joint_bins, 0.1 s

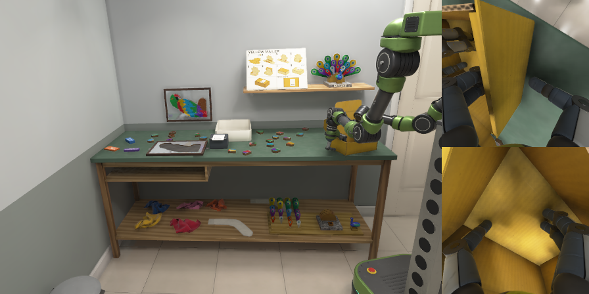R joints -26 24 71 -35 -77 -114, 611 -28 19, 0 2 -100, -79 61 1, 84, tips 0 -49 145, 12 52 147, -12 50 146. L joints -6 19 80 -9 -98 -78, 593 119 22, 11 -51 -86, -8 85 -51, 41, tips 0 29 128, 12 -30 130, -12 -30 130. Torso joints 636. Base. Camera -1052 1170 703, 93 -17 -33, -20 -98 -4

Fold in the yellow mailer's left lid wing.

128 128 128 128 128 128 174 128 127 129 128 128 128 128 128 128 126 128 133 127 123 129 96 128 128 128 128 128 128 128 128 128 128 128 128 128
